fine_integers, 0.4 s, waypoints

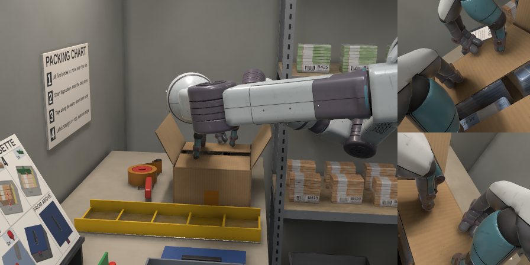R 673 -409 164, -1 -1 -100, 83 -55 0, 39, tips 21 29 153, 30 88 155, 6 88 154. L 737 -284 158, 1 -2 -100, -26 96 -2, 119, tips 22 11 152, 30 -130 154, 6 -130 154. Base. Camera 107 1297 660, 36 -90 -25, -93 -37 1
67339,-40874,16403,27670,14822,-224,3938,2094,2865,15290,2967,8845,15489,592,8842,15448,73654,-28423,15761,-4178,31094,-340,11900,2211,1085,15171,3016,-12984,15353,633,-13014,15427,0,0,0

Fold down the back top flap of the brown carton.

61793,-42460,24224,25854,17850,-182,4033,2106,2779,15240,2969,8765,15500,592,8846,15452,73655,-28324,15484,-4228,31103,-340,11740,2317,819,15267,3013,-13013,15293,537,-13034,15522,2,-1,-2
